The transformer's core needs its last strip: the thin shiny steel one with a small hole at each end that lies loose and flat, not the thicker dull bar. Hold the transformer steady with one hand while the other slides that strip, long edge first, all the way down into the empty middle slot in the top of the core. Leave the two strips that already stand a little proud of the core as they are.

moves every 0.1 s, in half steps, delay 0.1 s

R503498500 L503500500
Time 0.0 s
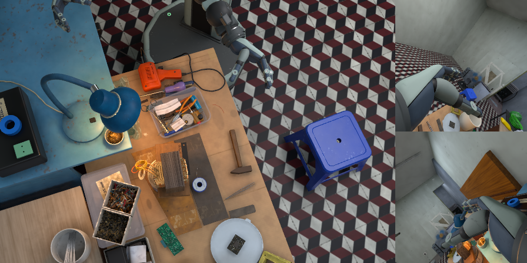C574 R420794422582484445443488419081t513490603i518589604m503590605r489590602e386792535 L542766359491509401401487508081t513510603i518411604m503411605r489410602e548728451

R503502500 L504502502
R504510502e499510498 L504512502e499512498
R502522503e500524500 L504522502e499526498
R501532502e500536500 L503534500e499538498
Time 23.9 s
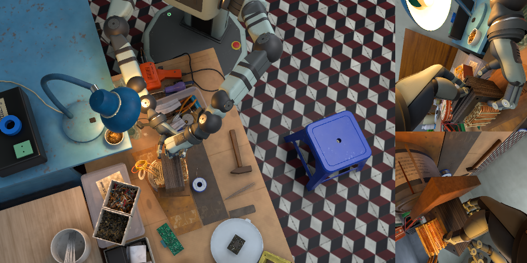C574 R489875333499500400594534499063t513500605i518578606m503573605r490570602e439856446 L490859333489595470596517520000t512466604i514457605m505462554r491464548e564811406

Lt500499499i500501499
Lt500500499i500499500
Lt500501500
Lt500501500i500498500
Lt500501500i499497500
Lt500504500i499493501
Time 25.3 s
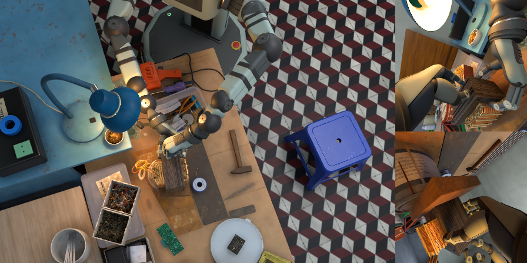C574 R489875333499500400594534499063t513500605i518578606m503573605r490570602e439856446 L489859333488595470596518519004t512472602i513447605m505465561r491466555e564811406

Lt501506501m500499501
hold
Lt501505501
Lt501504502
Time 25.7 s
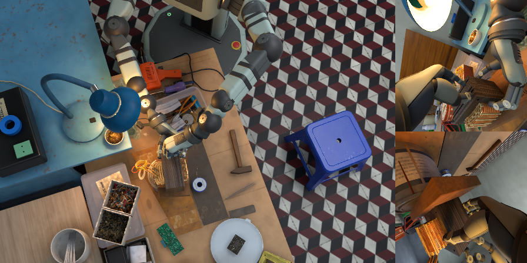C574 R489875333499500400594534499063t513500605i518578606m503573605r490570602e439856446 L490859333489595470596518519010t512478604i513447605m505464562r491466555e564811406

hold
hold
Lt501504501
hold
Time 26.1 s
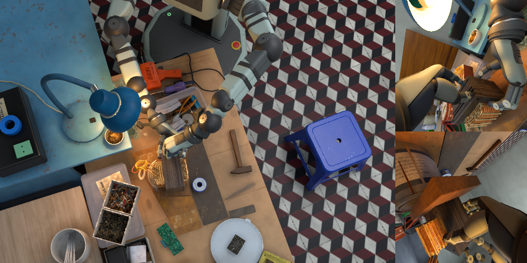C574 R489875333499500400594534499063t513500605i518578606m503573605r490570602e440856446 L490859333489595470596518520009t512477605i513447605m505463562r491466555e564811406

L500498500501500492500
L502492499503500485500t501504500
L502488499504500482500
L506488501502500483500t500498499
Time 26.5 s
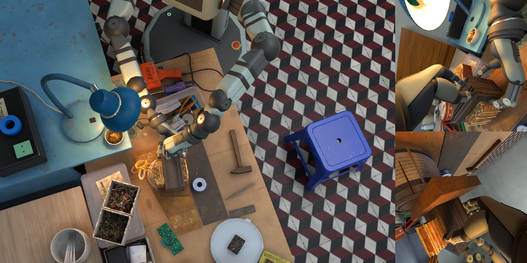C574 R489875333499500400594534499063t513500605i517578606m503573605r490570602e439856446 L490859333494596471597512520011t513479606i513447605m505463562r491466555e561809407

L508492501501500489500t499495499
L513498500t499494499
L511506501
R500498503 L508510501
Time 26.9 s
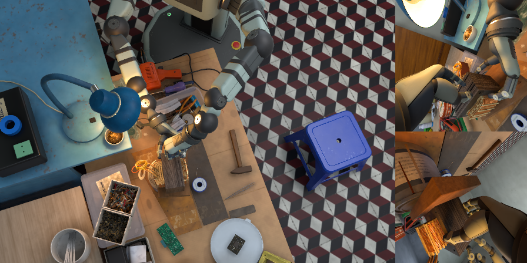C574 R489875333499500400594534499063t513500605i517578606m503573605r490570602e439856446 L492858333502596472598504520008t513476605i513447605m505463562r491466555e557807407

L501512502
L500510503
L500506503
L500502503
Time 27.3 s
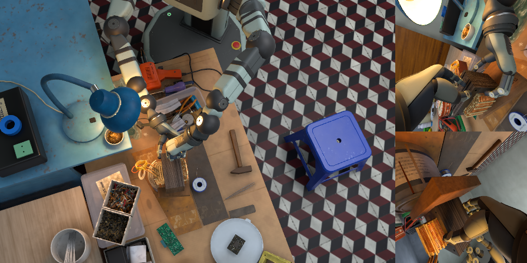C574 R489875333499500400594534499063t513500605i517578606m503573605r490570602e439856446 L493860332502596472598504520006t512474604i513447605m505463562r491466555e558808407

hold
hold
Rt498508501i500495501m500497500 L499488506
Rt501500500i500500501m500499500 L500472510
Rt500499500i500501500m500501500r500501500 L502454519
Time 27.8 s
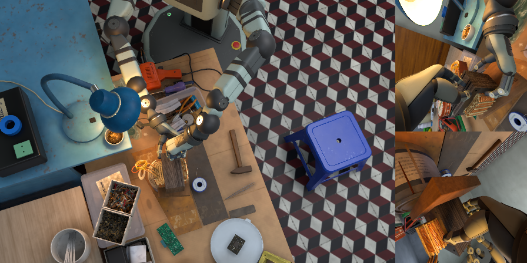C574 R489875333499500400594534499064t513499605i517579606m503573605r490570602e439856446 L493859333502596472598504520006t512474604i513447605m505463562r491466555e558808407

R498498504 L506448528
R499496516t499500500i500501500m500501500r500502500 L511446534
R499496531t500499500i500501500m500501500r500502500 L514448537
R498496547t500495500i500505500m500505500r500506500 L514448542
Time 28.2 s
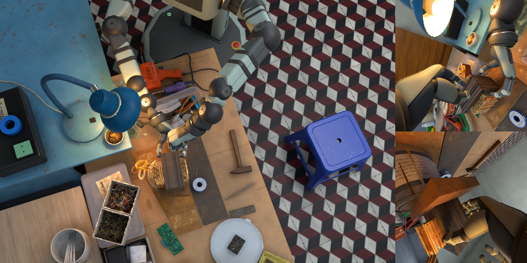C574 R489875335499500400594535499067t513498604i517581606m503575605r490571602e438856446 L495848338502596472598504520006t512474604i513447605m505463562r491466555e561802411

R498494557t500492499i500508499m500512500r500511500 L513450540
R501494560m500514500r500514500 L512460531e515488513
R499494558r500513500 L507474522
R500496546i500502499r500509500 L504488512
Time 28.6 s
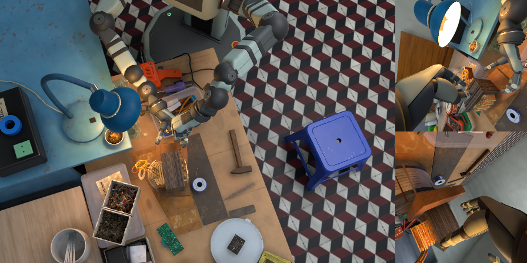C574 R489874347499500400594535499081t513491604i517587605m503587606r490584603e426857451 L498839345502596472598504520006t512474604i513447605m505463562r491466555e566797417

R499496531
R499498518
hold
hold
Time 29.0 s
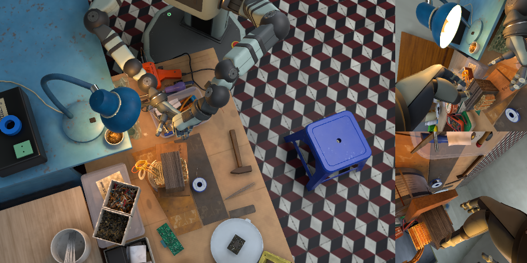C574 R489874352499500400594535499081t513490603i517585605m503590605r489590602e421858454 L499838346502596472598504520006t512474604i513447605m505463562r491466555e567796417

hold
hold
hold
hold
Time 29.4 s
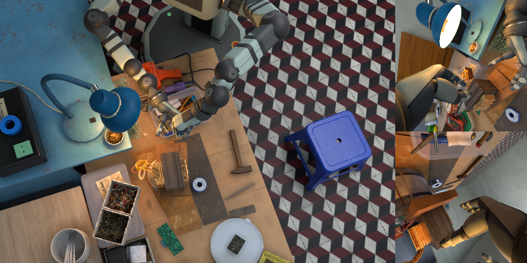C574 R489874352499500400594535499081t513490603i517585605m503590605r489590602e421858454 L499838346502596472598504520006t512474604i513447605m505463562r491466555e567796417

hold
hold
hold
hold
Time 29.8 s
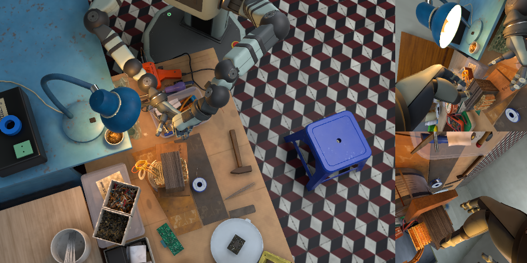C574 R489874352499500400594535499081t513490603i517585605m503590605r489590602e421858454 L499838346502596472598504520006t512474604i513447605m505463562r491466555e567796417

done
